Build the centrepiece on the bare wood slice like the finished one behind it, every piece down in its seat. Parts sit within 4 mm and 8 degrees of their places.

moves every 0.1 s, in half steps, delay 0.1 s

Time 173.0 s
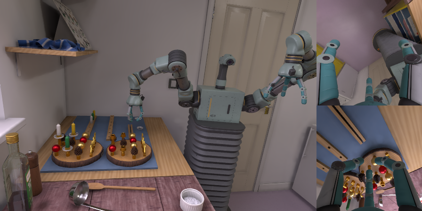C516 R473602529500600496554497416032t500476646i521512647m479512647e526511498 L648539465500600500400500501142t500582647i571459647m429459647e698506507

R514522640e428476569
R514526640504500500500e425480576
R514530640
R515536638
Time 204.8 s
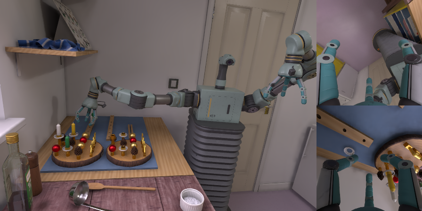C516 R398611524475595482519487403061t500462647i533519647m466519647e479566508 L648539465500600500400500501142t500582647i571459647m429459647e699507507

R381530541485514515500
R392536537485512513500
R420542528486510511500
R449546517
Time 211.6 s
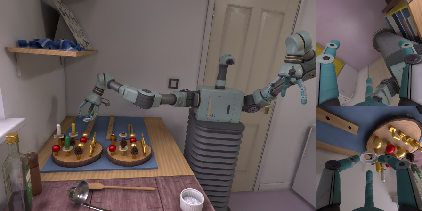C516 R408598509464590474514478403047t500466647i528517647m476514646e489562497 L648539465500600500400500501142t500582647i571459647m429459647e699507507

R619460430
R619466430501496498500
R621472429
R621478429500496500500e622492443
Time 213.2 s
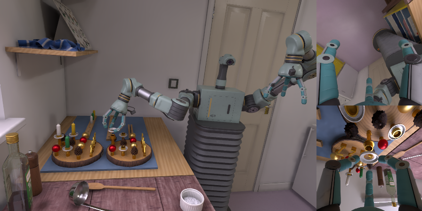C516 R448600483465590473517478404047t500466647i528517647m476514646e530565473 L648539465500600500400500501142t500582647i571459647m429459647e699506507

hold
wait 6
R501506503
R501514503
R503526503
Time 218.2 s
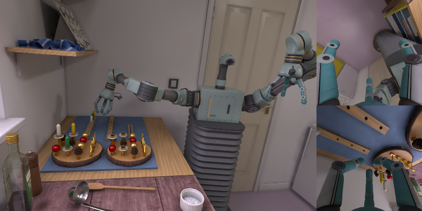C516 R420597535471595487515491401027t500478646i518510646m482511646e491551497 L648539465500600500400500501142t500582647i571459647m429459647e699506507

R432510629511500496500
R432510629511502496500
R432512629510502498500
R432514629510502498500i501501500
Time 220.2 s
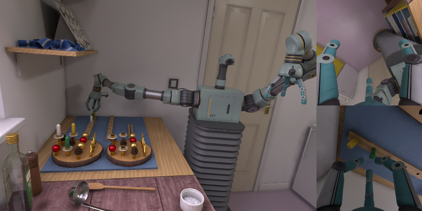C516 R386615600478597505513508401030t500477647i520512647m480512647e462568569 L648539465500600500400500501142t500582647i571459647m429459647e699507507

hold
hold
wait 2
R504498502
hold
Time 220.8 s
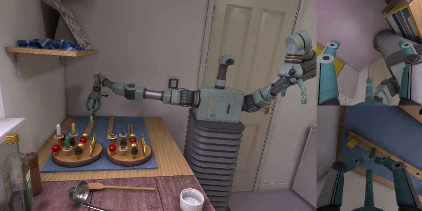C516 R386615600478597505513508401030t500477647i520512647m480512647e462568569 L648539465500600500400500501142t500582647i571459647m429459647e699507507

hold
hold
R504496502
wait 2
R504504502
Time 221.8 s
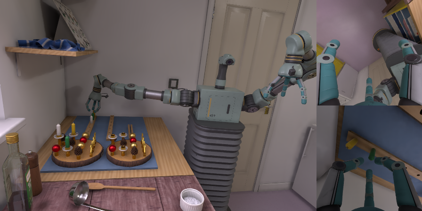C516 R386617600478597505513508401030t500477647i520512647m480512647e462569568 L648539465500600500400500501142t500582647i571459647m429459647e699507507

R504564500
R503552499
R504536500
R502520501
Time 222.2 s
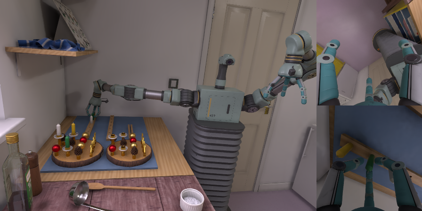C516 R386627600478597506512508401030t500477647i520512647m480512647e462569566 L648539465500600500400500501142t500582647i571459647m429459647e699507507

hold
hold
hold
hold
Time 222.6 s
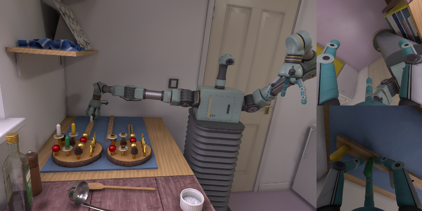C516 R386630600478597506512509401030t500477647i520512647m480512647e462569566 L648539465500600500400500501142t500582647i571459647m429459647e699507507

Rt500505500i496497500m505497500
hold
Rt500506500i496497500m505497500
Rt500506500i495498500m505497500
Rt500505500i495498500m505497500
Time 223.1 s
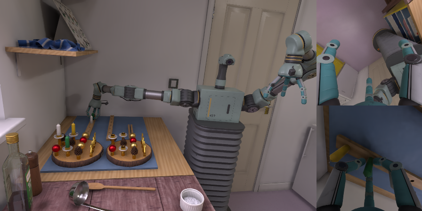C516 R386630600478597506512509401021t500482647i516509647m484509647e462569566 L648539465500600500400500501142t500582647i571459647m429459647e699507507

Rt500506500i498499500m505497500
Rt500502499i498498499m502499499
Rt500509495i489493493m511494493
Rt500514492i481489489m518490488
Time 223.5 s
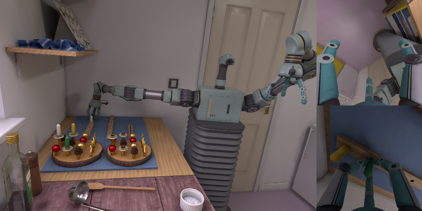C516 R386630600478597506512509401015t500485648i515509648m487508648e462569566 L648539465500600500400500501142t500582647i571459647m429459647e699507507

Rt500514492i482489489m517490489
R504490502
R504482502t500513493
R504466502
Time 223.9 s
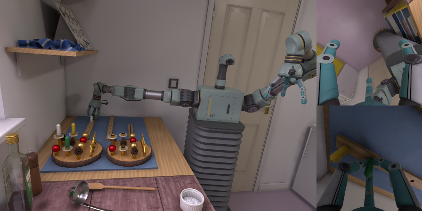C516 R386630600478597506512509401012t500487646i514508646m489507646e462569566 L648539465500600500400500501142t500582647i571459647m429459647e699507507

R504452502
R509432489
R522414470
R538406445
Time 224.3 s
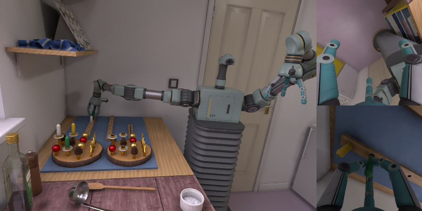C516 R387624600478597506512509401012t500487646i514508646m489507646e462568564 L648539465500600500400500501142t500582647i571459647m429459647e699507507

R554408423498500499500
R567422407499500497500t500514493i481488488m517490489
R574434397t500515492i479487486m519488487
R579446391500500496500t500517490i477486484m522487485
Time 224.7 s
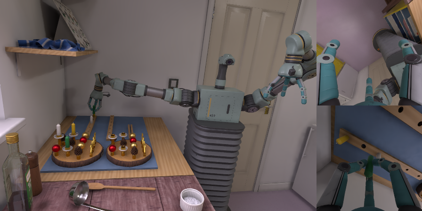C516 R393610589478597505512508401012t500487646i514508646m489507646e464557547 L648539465500600500400500501142t500582647i571459647m429459647e699507507

R580454389t500518490i476485483m523487484
R581460387
R581464387500498496500
R580466384
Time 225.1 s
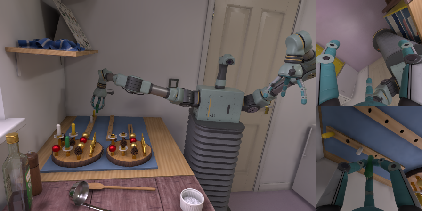C516 R404603571479598505512508401012t500487646i513508646m489507646e472548526 L648539465500600500400500501142t500582647i571459647m429459647e699507507

R580468384e581468396
R580472384497500497500e585474402
R582474385
R582476385
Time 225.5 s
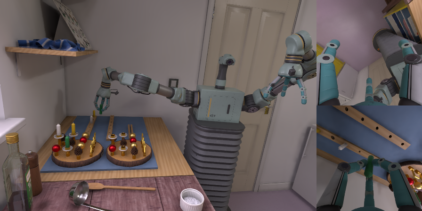C516 R416598552480598505513508401012t500487646i513508646m489507646e484543508 L648539465500600500400500501142t500582647i571459647m429459647e699507507

R582478383500500496500t500513493i483488489m516491490
R581482383t500512494
R581484383500500496500
R581486383
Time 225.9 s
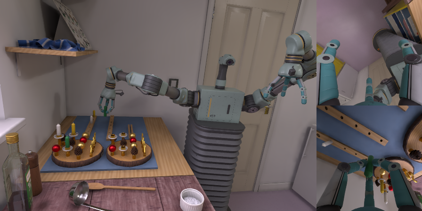C516 R428595533481598505513507401012t500487646i513508646m489507646e498541494 L648539465500600500400500501142t500582647i571459647m429459647e698507507

R582486383
R582488383499500497500
R582490383
R582494383499500497500
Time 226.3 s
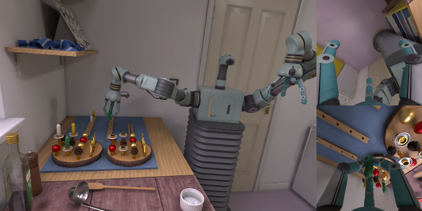C516 R440593514483598504513507401012t500486646i513508646m489507646e514543483 L648539465500600500400500501142t500582647i571459647m429459647e698506507

R582496383497500497500
R581500383
R581504383e589524472
R578510388499500497500
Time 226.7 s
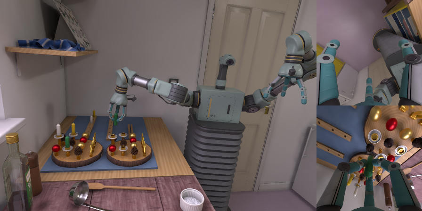C516 R453593495484599504513506401012t500486646i513508646m489507646e529547476 L648539465500600500400500501142t500582647i571459647m429459647e698506507

R575516395
R562526414
R545536439
R524542465
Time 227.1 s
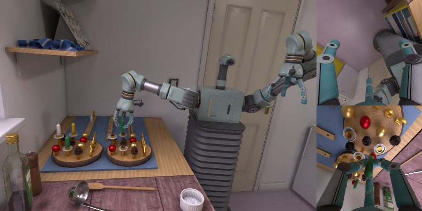C516 R464595478485599504513506401012t500486646i513508646m489507646e541552472 L648539465500600500400500501142t500582647i571459647m429459647e698506507

R511542485
R503534497
R501524503
R501514503
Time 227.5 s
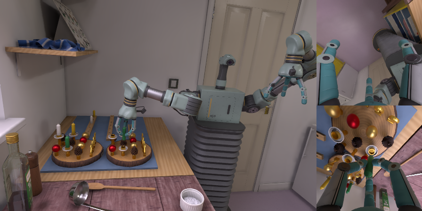C516 R467602473485599503513505401012t500486646i513508646m489507646e544558471 L648539465500600500400500501142t500582647i571459647m429459647e698506507

R501508503
R502504501
hold
R501500503
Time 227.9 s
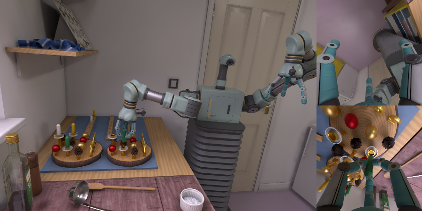C516 R467604473485599503513505401012t500486646i513508646m489507646e544560471 L648539465500600500400500501142t500582647i571459647m429459647e698506507

hold
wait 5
R498498504
hold
hold
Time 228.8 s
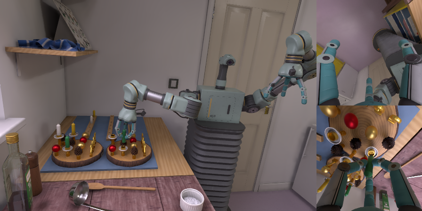C516 R467605473485599503513505401012t500486646i513508646m489507646e544560471 L648539465500600500400500501142t500582647i571459647m429459647e698506507

hold
hold
R501504503
R499514502
R498528504
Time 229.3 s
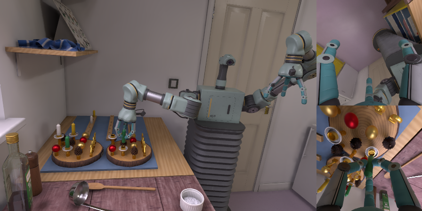C516 R467605473485599503513505401012t500486646i513508646m489507646e544561471 L648539465500600500400500501142t500582647i571459647m429459647e698506507

R498536504
R498534504
R501528503
R501516503t501513493i483488489m516492491
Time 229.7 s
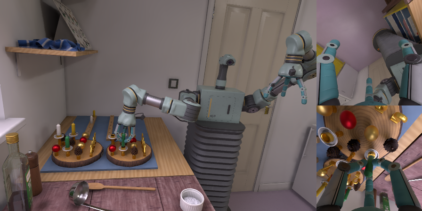C516 R466611473485599503513505401012t500486646i513508646m489507646e544565470 L648539465500600500400500501142t500582647i571459647m429459647e698506507

hold
hold
hold
hold
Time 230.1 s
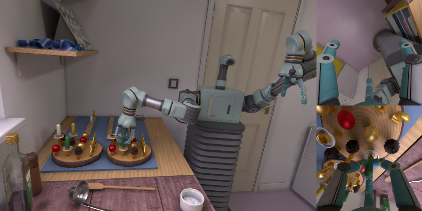C516 R466613473485599503513505401012t500486646i514508646m489507646e544567470 L648539465500600500400500501142t500582647i571459647m429459647e698506507

R501502503t500507497i491494495m508496496
R501506503t500500501i499500500m501500500
R501510503t500499500i501501500m499501500
R501508503t500498500i502501500m498501500
Rt500497499i503501499m497502499
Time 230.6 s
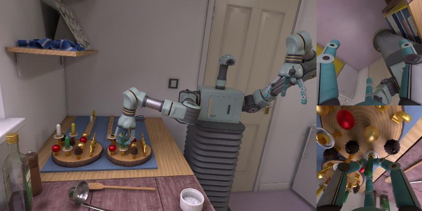C516 R466614473485599503513505401016t500485647i515509647m488508647e544568470 L648539465500600500400500501142t500582647i571459647m429459647e698506507

Rt500493499i506503499m493504499
R501486503t500494500i505502500m494503500
R501470503i502501500
R501440503
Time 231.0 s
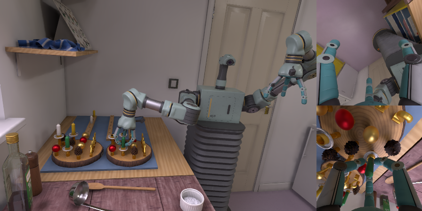C516 R466614473485599503513505401027t500479646i520511646m482511646e544568470 L648539465500600500400500501142t500582647i571459647m429459647e698506507

R498416504t500499500
R494400513
R486400527499502502500
R469410554499506502500
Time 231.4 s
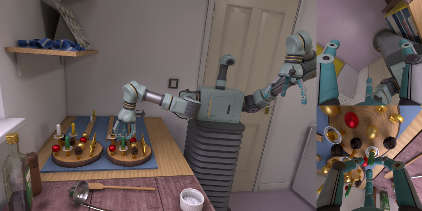C516 R466604473485599503513505401029t500477647i520511646m481511646e543560471 L648539465500600500400500501142t500582647i571459647m429459647e698506507

R453424582498508504500e456432520
R440442605498512504500
R432458619500512504500
R429472624500514504500
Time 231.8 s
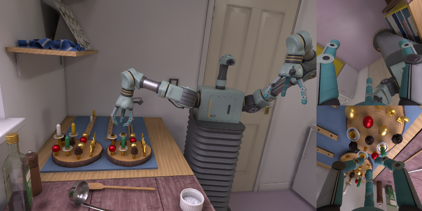C516 R460591484483599503509505401029t500477647i520511646m481511646e537548474 L648539465500600500400500501142t500582647i571459647m429459647e698506507

R427482625499514506500
R427488625499514506500
R428494628499514506500
R428498628499514506500
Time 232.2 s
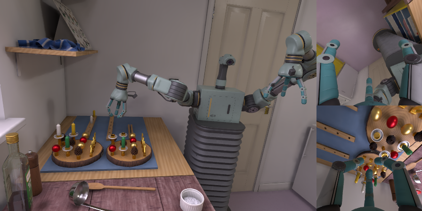C516 R449588503481598504501504400029t500477647i520511646m481511646e524544479 L648539465500600500400500501142t500582647i571459647m429459647e699506507

R428500628499514506500
R428502628499514506500e407496551
R426504627499514506500e409496556
R428508628499514506500
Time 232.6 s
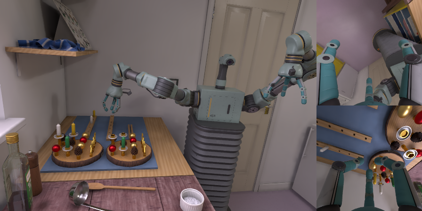C516 R437588523479598505494504400029t500477647i520511646m481511646e509542486 L648539465500600500400500501142t500582647i571459647m429459647e698506507

R428510628499514506500
R429512626499514508500
R429514626499514508500
R429514626499514508500
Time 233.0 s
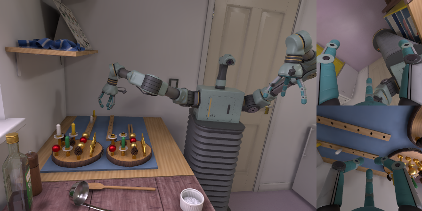C516 R426590543476597506486503401029t500477647i520511646m481511646e494542498 L648539465500600500400500501142t500582647i571459647m429459647e698507507

R429516626499514508500
R429518626499512506500
R429520626499512508500
R429522626499512508500
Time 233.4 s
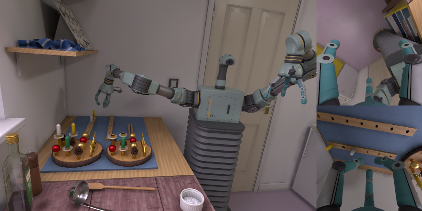C516 R414593563473596508479502402030t500477647i520511646m481511646e481544512 L648539465500600500400500501142t500582647i571459647m429459647e698507507

R431524625499514508500
R429526624499514508500
R429526624499514508500
R429530624497514507500
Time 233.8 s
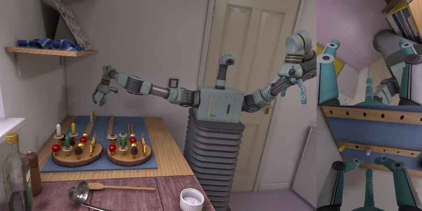C516 R403597583471595509472500404030t500477647i520511646m481511646e470550529 L648539465500600500400500501142t500582647i571459647m429459647e699507507

R429532624497514507500
R431536620497512507500
R434542613499512508500
R445548598
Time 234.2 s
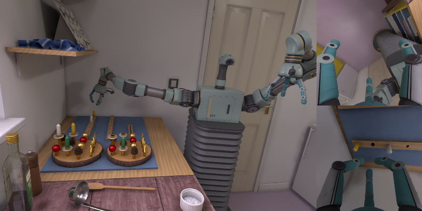C516 R392602602468594510464498407030t500477647i520511646m481511646e463559552 L648539465500600500400500501142t500582647i571459647m429459647e699507507

R457552582498508505500
R473548556
R488540532
R497528512
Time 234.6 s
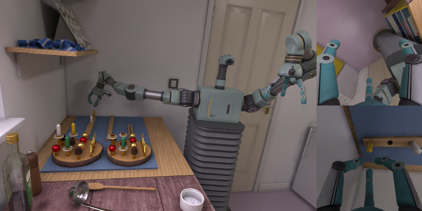C516 R384610616467594511460497408030t500477647i520511646m481511646e463571576 L648539465500600500400500501142t500582647i571459647m429459647e699507507

R501518503
R502510501
hold
R503502503
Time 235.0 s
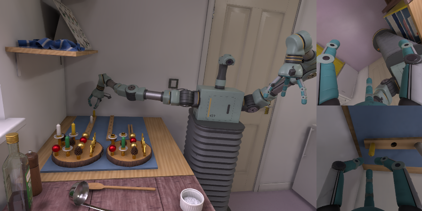C516 R383614617466593511460496409030t500477647i520511646m481511646e463572577 L648539465500600500400500501142t500582647i571459647m429459647e698507507

hold
hold
hold
R502496501
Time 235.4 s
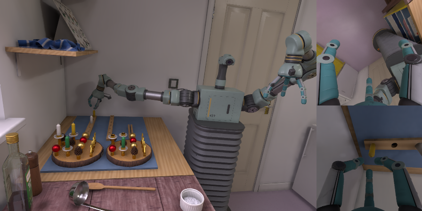C516 R383615617466593511460496409030t500477647i520511646m481511646e463572577 L648539465500600500400500501142t500582647i571459647m429459647e698507507

hold
R503500503
R503508503
R504522502
